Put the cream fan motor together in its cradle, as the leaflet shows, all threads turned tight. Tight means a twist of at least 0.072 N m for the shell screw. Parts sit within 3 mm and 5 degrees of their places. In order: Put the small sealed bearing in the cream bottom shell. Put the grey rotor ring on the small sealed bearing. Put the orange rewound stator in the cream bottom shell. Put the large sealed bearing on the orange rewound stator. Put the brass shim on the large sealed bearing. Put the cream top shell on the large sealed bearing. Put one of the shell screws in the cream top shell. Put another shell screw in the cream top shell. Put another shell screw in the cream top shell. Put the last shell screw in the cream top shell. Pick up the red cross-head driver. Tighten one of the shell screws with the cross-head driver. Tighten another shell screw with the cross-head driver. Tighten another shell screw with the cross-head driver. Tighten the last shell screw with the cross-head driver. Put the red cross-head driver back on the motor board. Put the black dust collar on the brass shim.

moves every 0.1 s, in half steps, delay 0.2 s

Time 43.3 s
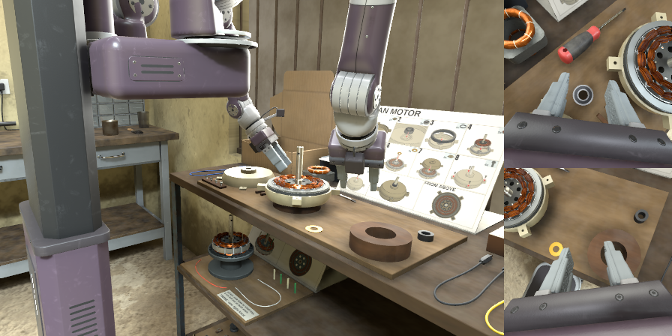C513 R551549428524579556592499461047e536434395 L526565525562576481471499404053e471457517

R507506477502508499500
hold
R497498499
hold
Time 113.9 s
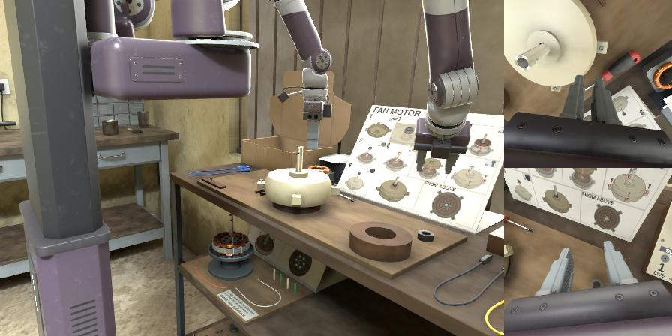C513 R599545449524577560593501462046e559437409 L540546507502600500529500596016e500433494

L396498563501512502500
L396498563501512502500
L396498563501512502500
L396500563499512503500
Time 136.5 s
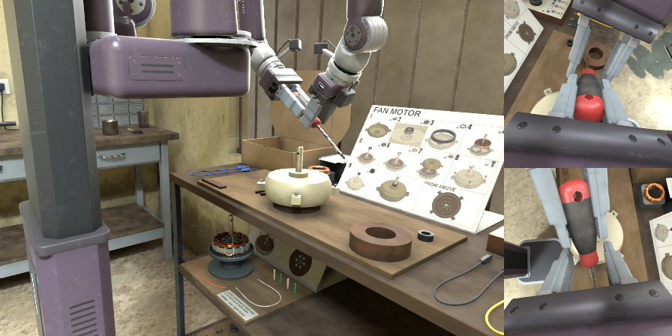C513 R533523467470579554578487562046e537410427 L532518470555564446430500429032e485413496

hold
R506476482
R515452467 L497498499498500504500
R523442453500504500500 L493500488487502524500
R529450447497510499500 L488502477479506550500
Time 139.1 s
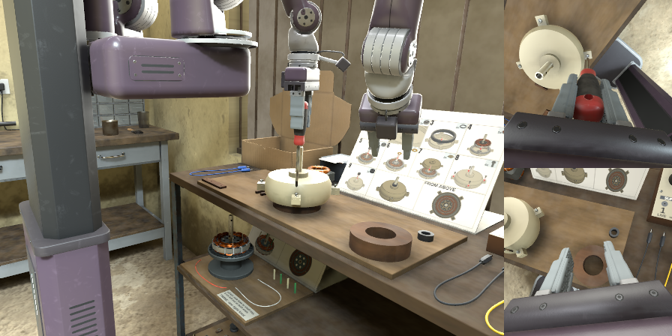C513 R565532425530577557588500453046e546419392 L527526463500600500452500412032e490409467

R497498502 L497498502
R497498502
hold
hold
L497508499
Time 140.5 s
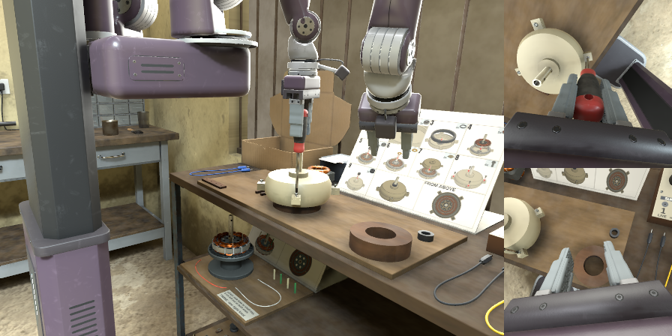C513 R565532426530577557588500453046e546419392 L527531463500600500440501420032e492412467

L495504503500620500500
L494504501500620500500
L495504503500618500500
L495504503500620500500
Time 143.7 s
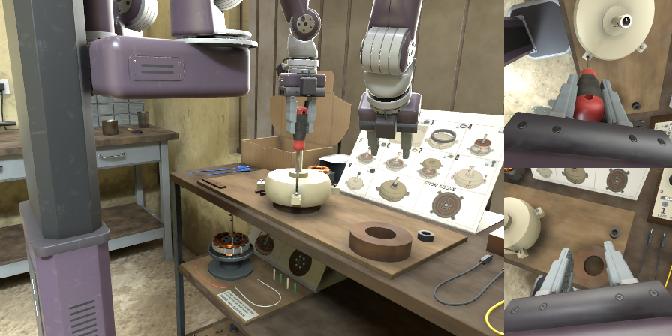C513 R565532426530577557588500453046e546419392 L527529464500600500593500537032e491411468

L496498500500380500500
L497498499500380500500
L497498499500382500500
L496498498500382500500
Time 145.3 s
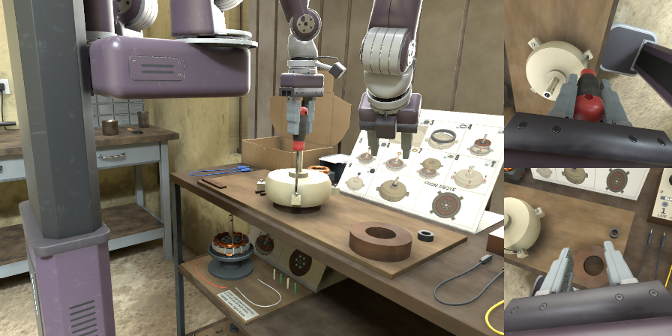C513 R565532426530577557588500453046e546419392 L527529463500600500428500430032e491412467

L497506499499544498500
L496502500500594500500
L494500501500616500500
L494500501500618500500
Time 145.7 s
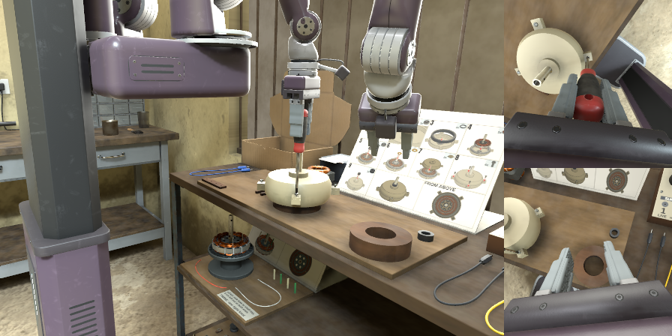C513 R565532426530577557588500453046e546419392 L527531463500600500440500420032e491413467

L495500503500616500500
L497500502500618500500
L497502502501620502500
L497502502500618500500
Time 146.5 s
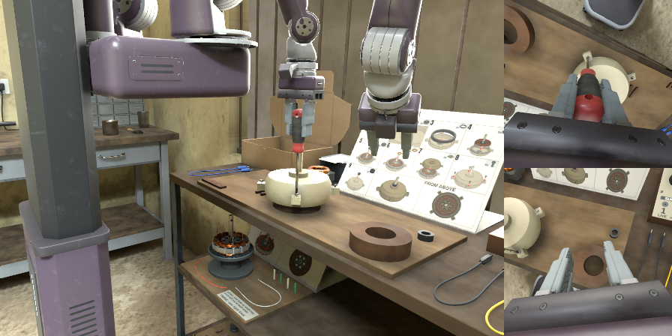C513 R565532426530577557588500453046e546419392 L527531463500600499432500573032e491413468

L497502502500620500500
L498502501500620500500
L498502501500618500500
L498502501499618498500
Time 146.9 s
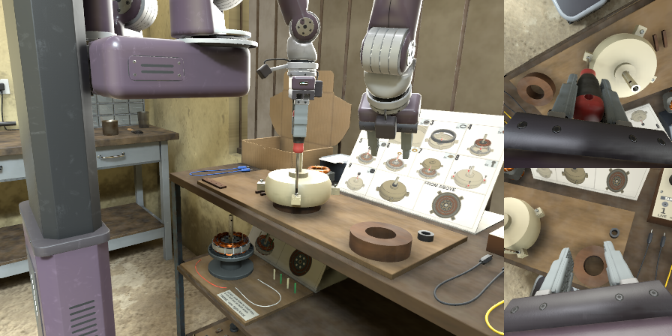C513 R565532426530577557588500453046e546419392 L527531464500600500513500599032e491413468

L498502501499618498500
L500502500499618498500
L500502500500618500500
L499502498499618498500
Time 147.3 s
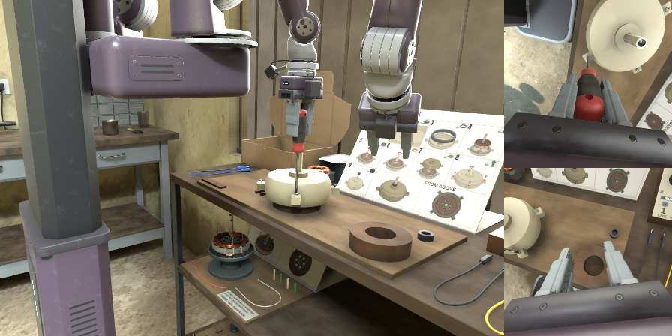C513 R565532426530577557588500453046e546419392 L527531464500600500585500553032e491413468

L497502499499620498500
L497502499499612498500
L497502499499570498500
L497502499500526500500
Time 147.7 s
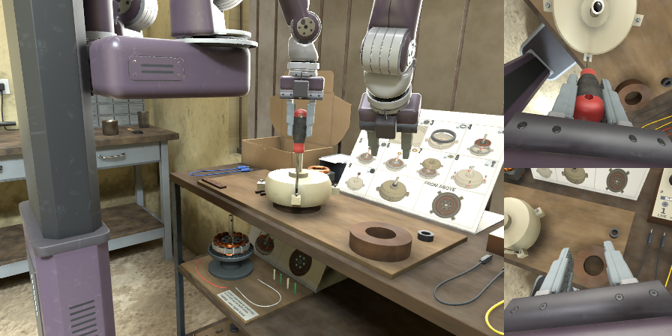C513 R565532426530577557588500453046e546419392 L527531464499600501598501479032e491413467

hold
hold
L498496501
L498490501497492499500
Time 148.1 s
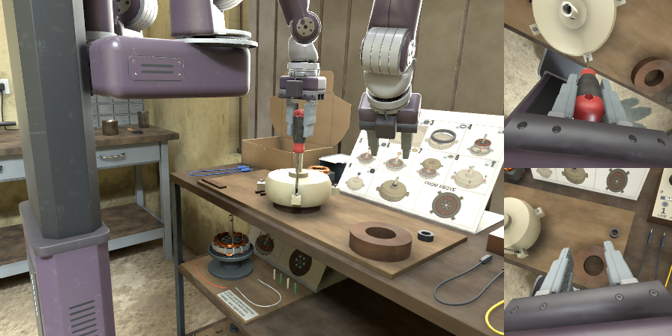C513 R565532426530577557588500453046e546419392 L527531464500600501580501440032e491413467

L497490502500450500500
L496494500500406500500
L496496500500386500500
L496498500500382500500
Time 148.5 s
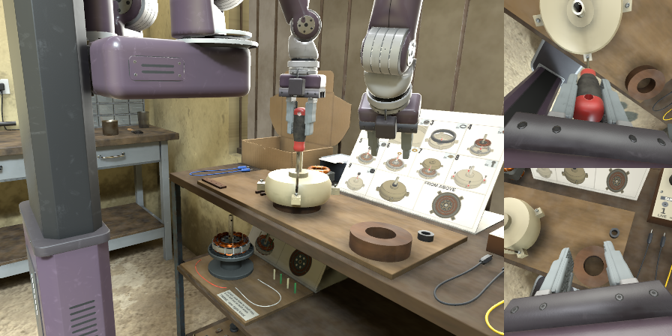C513 R565532426530577557588500453046e546419392 L528530464500600500588500453032e490413468

L496498500500382500500
L496498500500380500500
L496498500500380500500
L496498500500384500500
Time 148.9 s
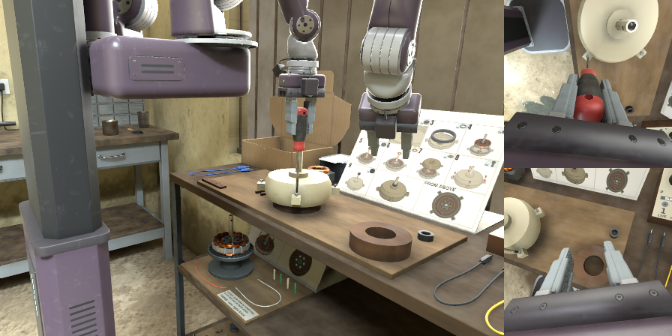C513 R565532426530577557588500453046e546419392 L527530464500600500593500536032e490412468

L496498500500382500500
L496498500500380500500
L497498499500382500500
L497498499500384500500
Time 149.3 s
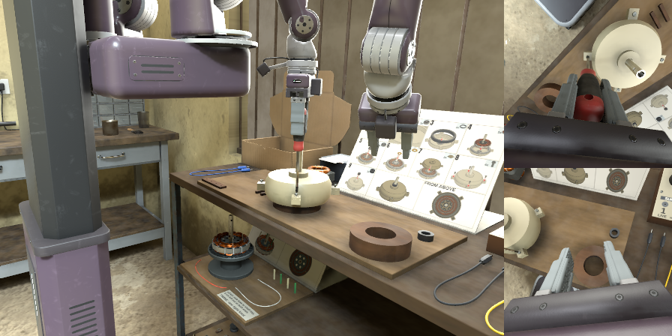C513 R565532426530577557588500453046e546419392 L527530464500600500520500598032e490412468

L497498499500382500500
L497498499500380500500
L497498499500380500500
L497498499500382500500
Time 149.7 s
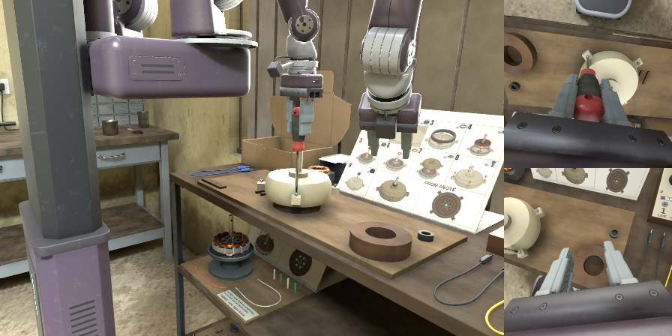C513 R565532426530577557588500453046e546419392 L527530464500600500437500578032e490412468

L499498498500382500500
L499498498500382500500
L497498499502382499500
L498498501502382499500
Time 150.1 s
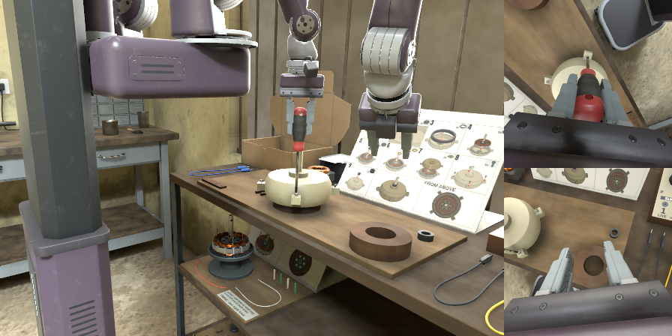C513 R565532426530577557588500453046e546419392 L527530463500600500401500512032e490413467

L498498501500382500500
L498498501500388500500
L498504501502430499500
L497508499502482499500
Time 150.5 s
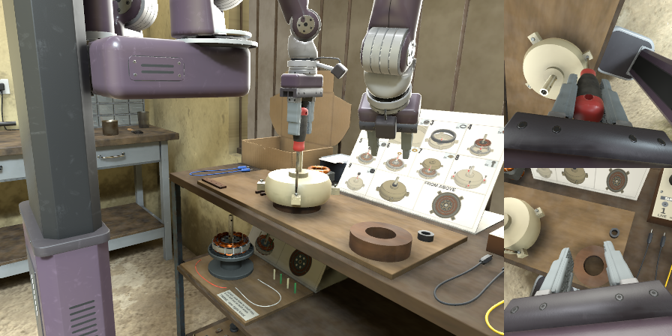C513 R565532426530577557588500453046e546419392 L527530463500600500427500431032e490413467

L496506500500544500500
L496502500500594500500
L496502500498616501500
L496502500498620501500
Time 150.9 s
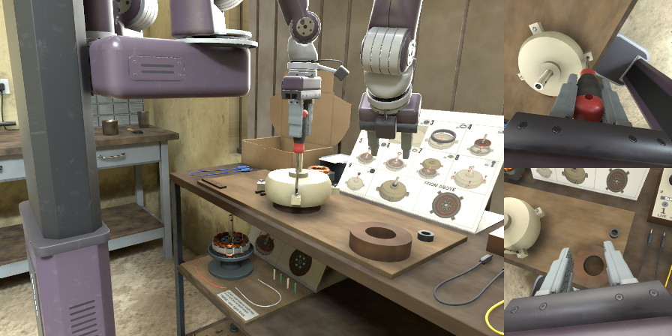C513 R565532426530577557588500453046e546419392 L527531463500600500433500426032e490413467

L494502501500620500500
L494502501500620500500
L497502502500618500500
L497502502500620500500
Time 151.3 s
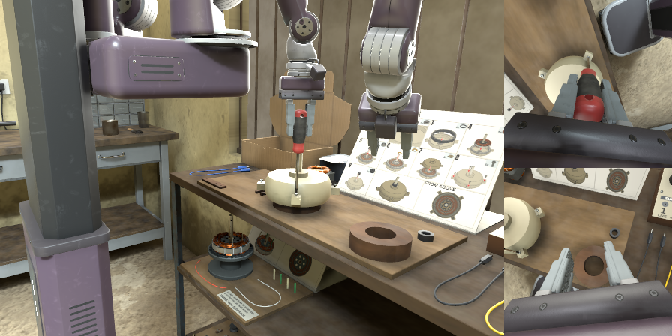C513 R565532426530577557588500453046e546419392 L527531463501600500400501504032e490413467

L497502502500620500500
L498502504500622500500
L498502504500622500500
L497502502500620500500
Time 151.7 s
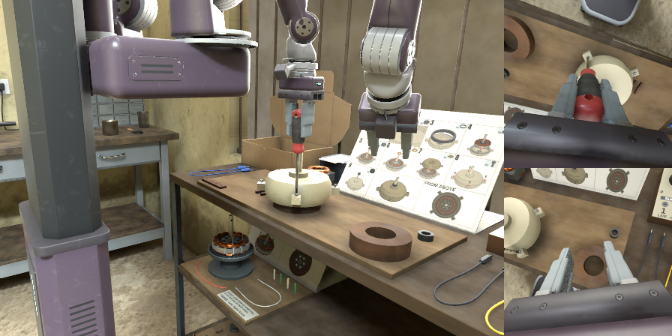C513 R565532426530577557588500453046e546419392 L527531463500600500431500572032e490413467

L497502502500620500500
L498502501500620500500
L498502501500620500500
L498502501499620498500
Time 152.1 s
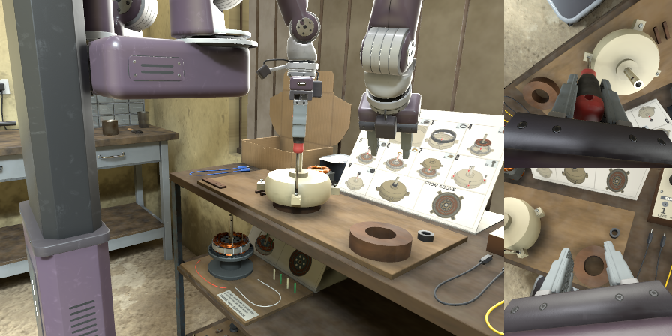C513 R565532426530577557588500453046e546419392 L527531464499600499523501597032e490414468

L498502501499620498500
L498502501499620498500
L498502501499620498500
L500502500499620498500
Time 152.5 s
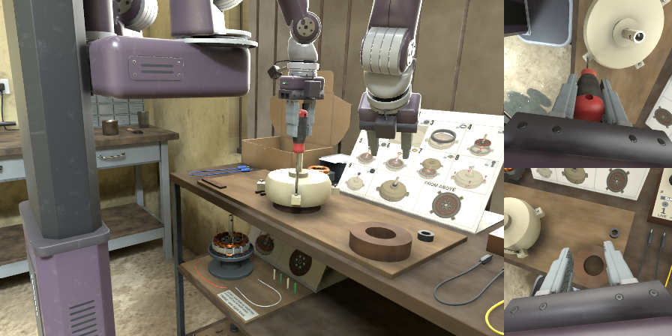C513 R565532426530577557588500453046e546419392 L527531464499600500590501544032e490414468

L499502498499620498500
L499502498499612498500
L497502499499570498500
L497502499499528498500
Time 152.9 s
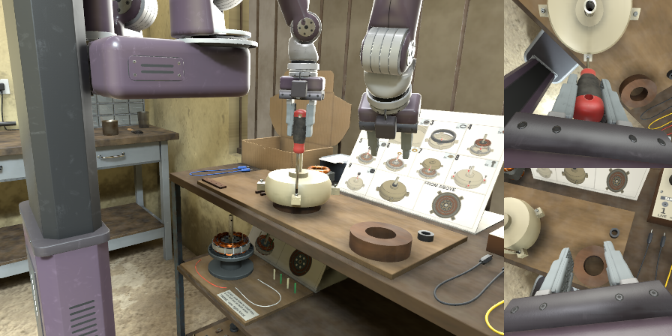C513 R565532426530577557588500453046e546419392 L527531464499600500595501469032e490414468

hold
hold
L498496501
Re498500501 L498492501500492500500e504492500
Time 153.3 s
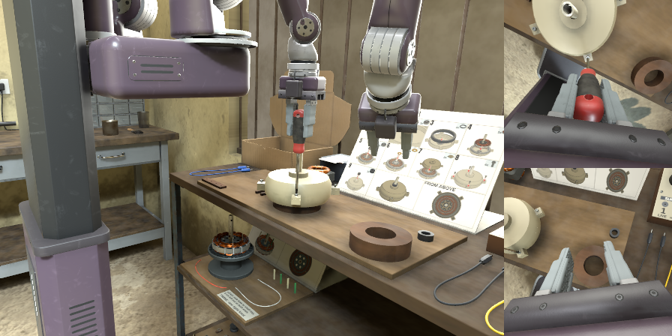C513 R565532426530577557588500453046e546419392 L527531464500600501580500441032e490414467

Re497500502 L498492501500450500500e504490500
L496496500500408500500
L496498500500386500500
L496496500500382500500
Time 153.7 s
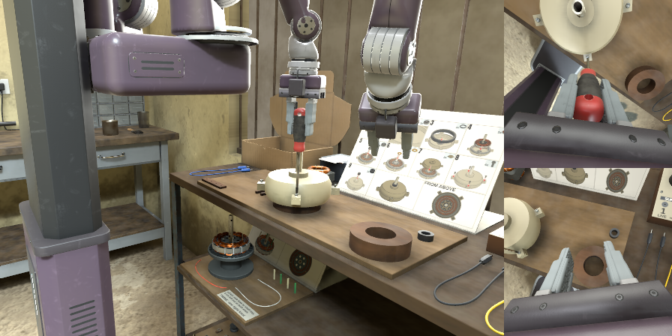C513 R565532426530577557588500453046e545419392 L527530464500600500593500462032e490413467

L496496500500382500500
L496498500500382500500
L496498500500382500500
L496498500500382500500
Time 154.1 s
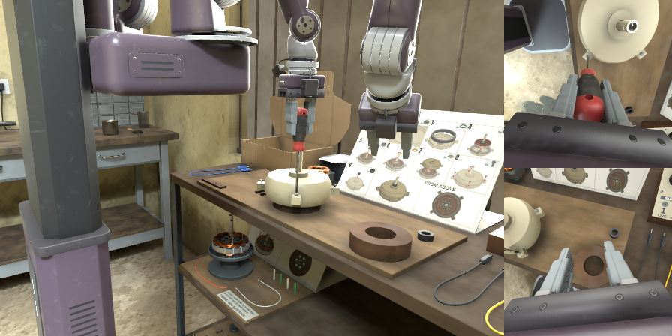C513 R565532426530577557588500453046e545419392 L527530464500600500588500547032e490413468

L496498500500382500500
L497498499500382500500
L497498499500380500500
L497498499500380500500
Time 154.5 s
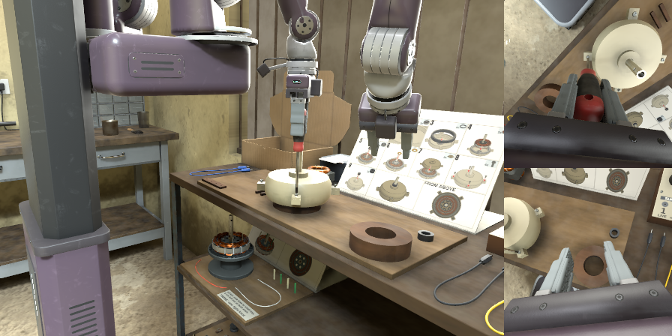C513 R565532426530577557588500453046e545419392 L527530464500600500521500598032e490412468

L497498499500380500500
L497498499500382500500
L497498499500382500500
L497498499500382500500
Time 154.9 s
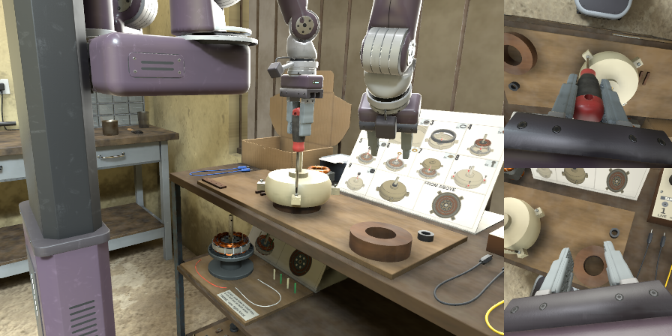C513 R565532426530577557588500453046e545419392 L527530464500600500446500584032e490413468

L497498499500382500500
L497498499502382499500
L499498498502382499500
L500498500500382500500
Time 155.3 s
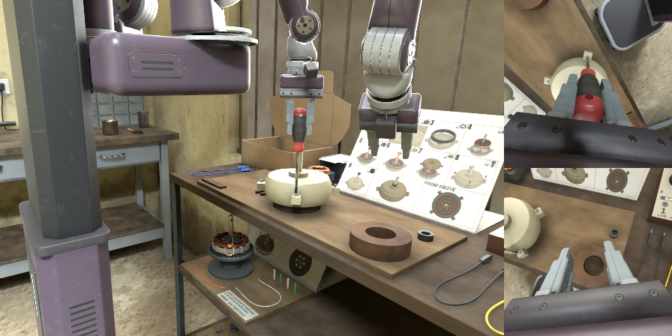C513 R565532426530577557588500453046e545419392 L527530463500600500400500501032e490413467

L498498501500382500500
L498498501500390500500
L498504501502430499500
L497508502502484499500
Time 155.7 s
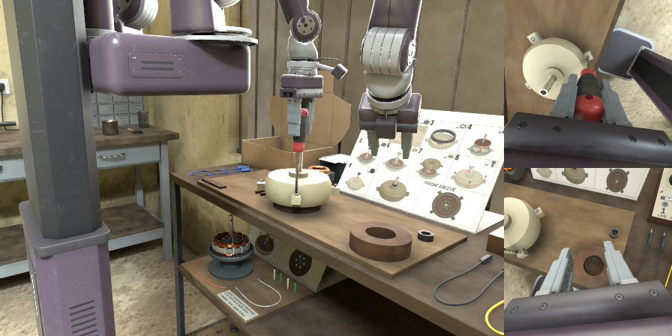C513 R565532426530577557588500453046e545419392 L527530463500600500435500424032e490413467

L496506500500544500500
L496504500500594500500
L496504500500616500500
L496504500498620501500
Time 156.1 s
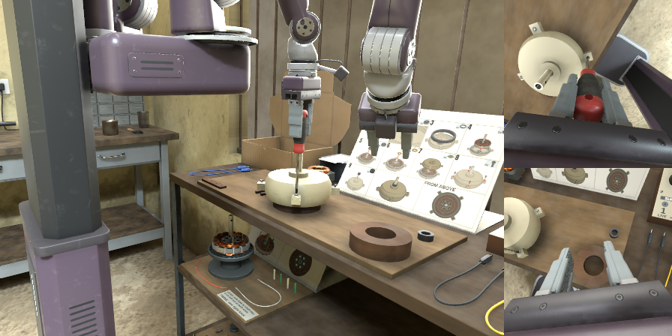C513 R565532426530577557588500453046e545419392 L527531463500600500433500426032e490414467

L494504501498620501500
L494504501500620500500
L494504501500622500500
L497504502500620500500
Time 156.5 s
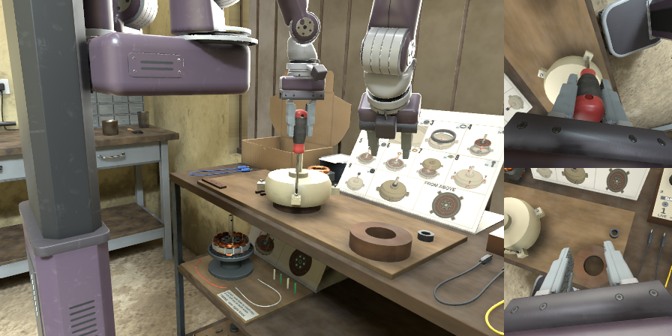C513 R565532426530577557588500453046e545419392 L527531463500600500400500492032e490414467

L497504502500620500500
L497504502500620500500
L497504502500620500500
L498504504500620500500
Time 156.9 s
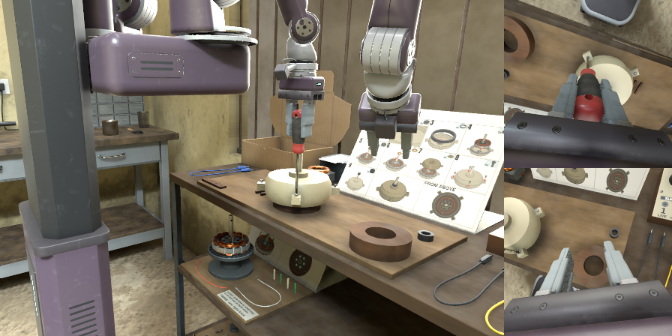C513 R565532426530577557588500453046e545419392 L527531463500600500440500580032e490414467

L498504504500620500500
L497504502500620500500
L498504501499620498500
L498504501499622498500
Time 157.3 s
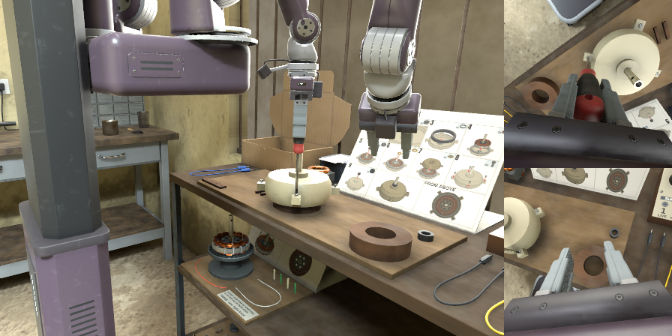C513 R565532426530577557588500453046e545419392 L527531464499600499523501597032e490414468

L498504501499622498500
L498504501499620498500
L498504501499622498500
L499504498499622498500
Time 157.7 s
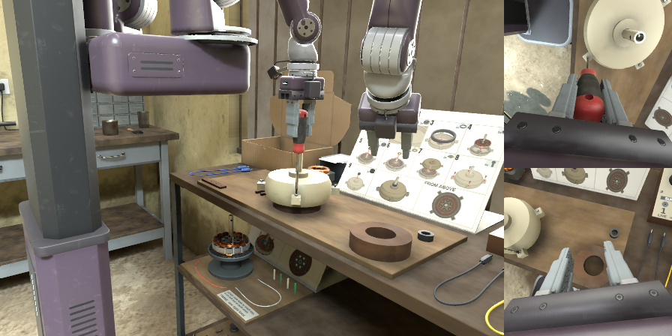C513 R565532426530577557588500453046e545419392 L527531464499600500590501544032e490414468

L499504498499620498500
L497504499499612498500
L497504499499572498500
hold
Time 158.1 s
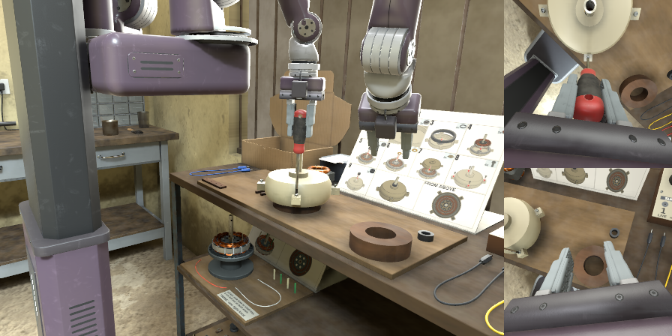C513 R565532426530577557588500453046e545419392 L527531464499600500591501459032e490414467

hold
hold
L498498501
L498492501499494498500
L497492502500452500500
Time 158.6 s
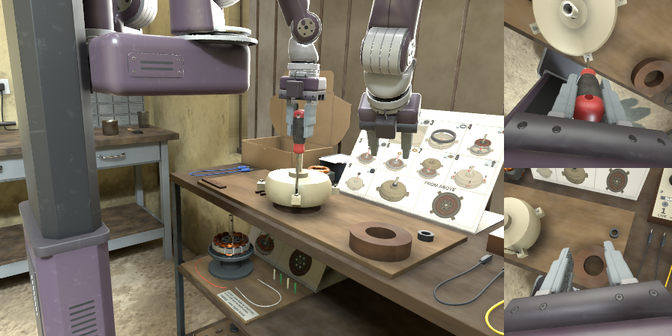C513 R565532426530577557588500453046e545419392 L527531464499600501581501441032e490414467

L496494500500408500500
L496498500500388500500
L496498500500382500500
L496498500500380500500
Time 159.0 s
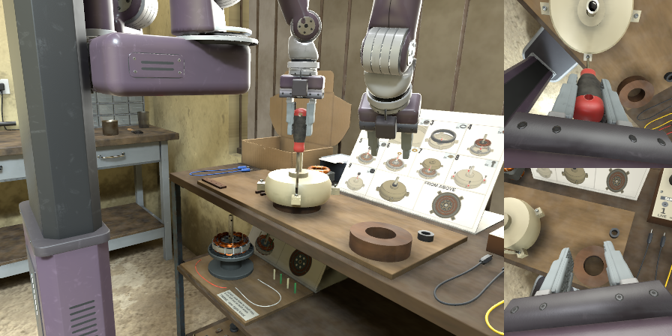C513 R565532426530577557588500453046e545419392 L527530464500600500598500482032e490413468

L496498500500382500500
L496498500501382502500
L496498500501382502500
L496498500502382499500
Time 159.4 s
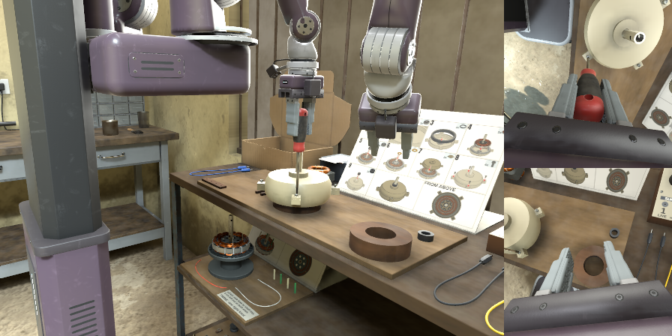C513 R565532426530577557588500453046e545419392 L527530464500600500576500565032e489413468

L496498500502382499500
L495498499500380500500
L497498499500382500500
L497498499500382500500
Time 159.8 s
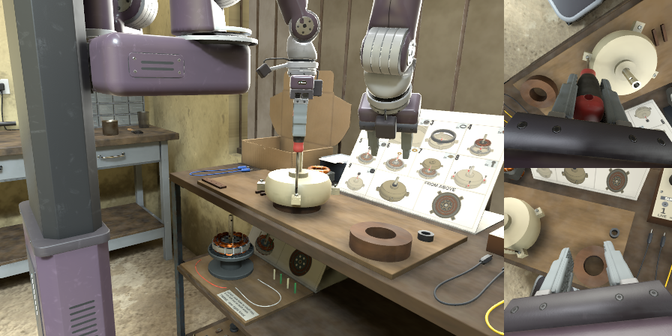C513 R565532426530577557588500453046e545419392 L527530464500600500498500600032e489413468

L499498498499380498500
L499498498501382497500
L497498499500384500500
L497498499500382500500
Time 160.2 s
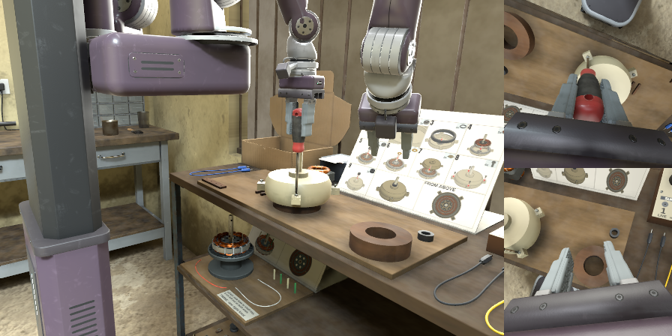C513 R565532426530577557588500453046e545419392 L527530463500600500421500562032e489413468

L498498501500382500500
L500498500500382500500
L500498500502382499500
L498496501502382499500
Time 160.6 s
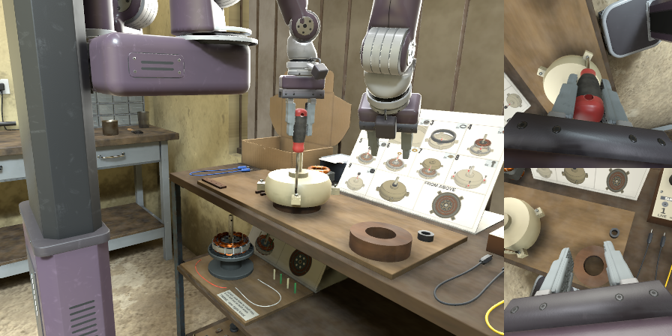C513 R565532426530577557588500453046e545419392 L527530463500600500402500479032e489413467

L497498499500390500500
L497504499500430500500
L498510501500482500500
L496508500500544500500
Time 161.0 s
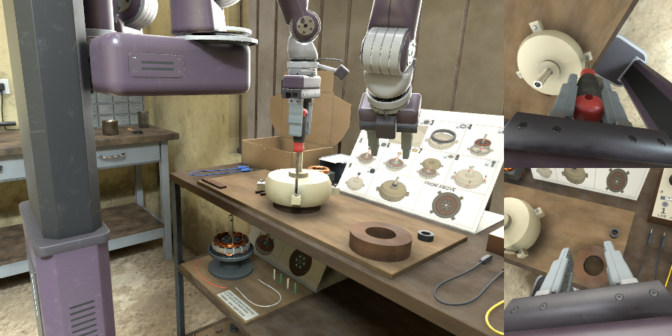C513 R565532426530577557588500453046e545419392 L527531463500600500448500415032e489413467

L496504500500594500500
L496504500500616500500
L494504501498620501500
L494504501497620499500
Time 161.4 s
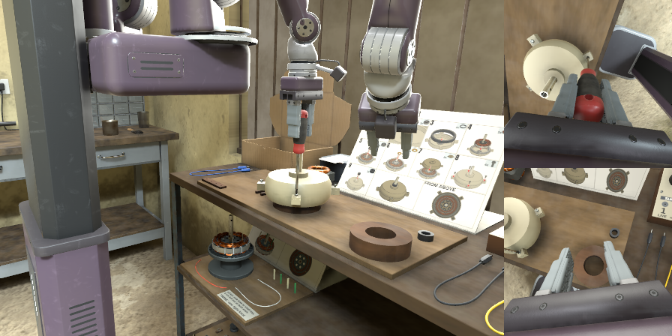C513 R564532426530577557588500453046e545419392 L527531463500600500418500442032e490414467

L494504501500620500500
L494504501500620500500
L495504503500622500500
L495504503500620500500
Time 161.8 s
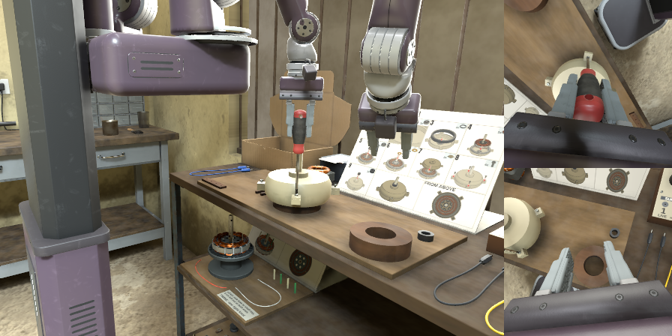C513 R565532426530577557588500453046e545419392 L527531463500600500403500526032e490414467

L497504502500620500500
L497504502500622500500
L497504502500620500500
L497504502499622498500
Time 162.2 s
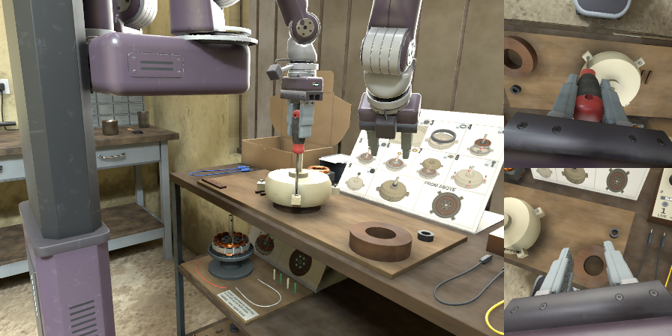C513 R565532426530577557588500453046e545419392 L527531463499600499458500591032e490414468

L497504502499622498500
L498504501499620498500
L498504501499620498500
L498504501499620498500
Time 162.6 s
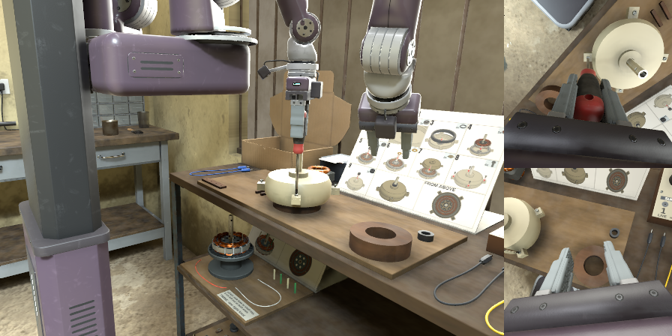C513 R565532426530577557588500453046e545419392 L527531464499600500534501594032e490414468

L498504501499622498500
L500506500499622498500
L499506498499620498500
L499506498499620498500
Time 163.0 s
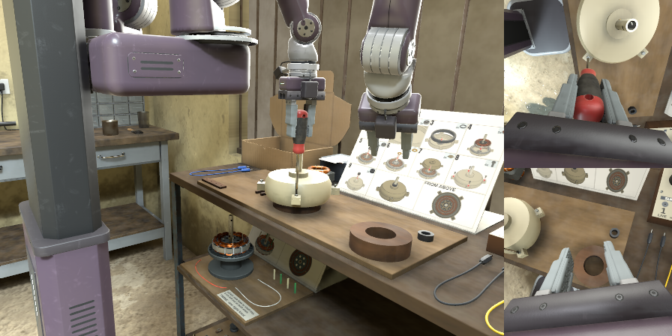C513 R565532426530577557588500453046e545419392 L527531464499600500597501523032e490415468

L497506499499612498500
L497506499499572498500
hold
L496506500499506498500
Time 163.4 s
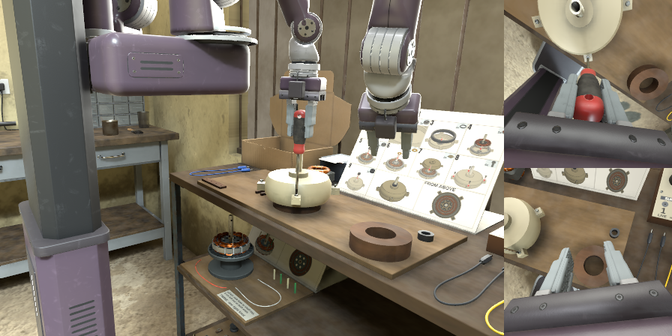C513 R565532426530577557588500453046e545419392 L527531464499600501584501445032e490415467

hold
hold
hold
L498498501
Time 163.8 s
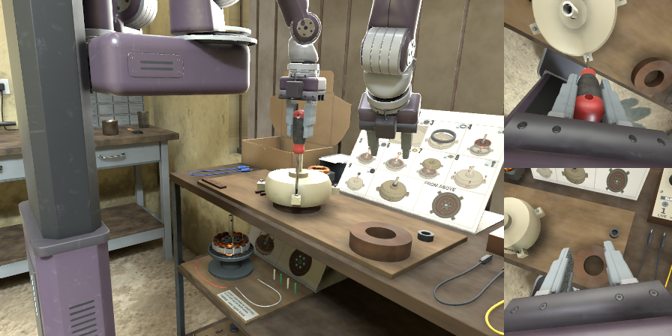C513 R565532426530577557588500453046e545419392 L527531464500600501581501441032e490415467

L498494501499492498500
L498492501500452500500
L496494500500408500500
L494496501500386500500
L494498501500382500500
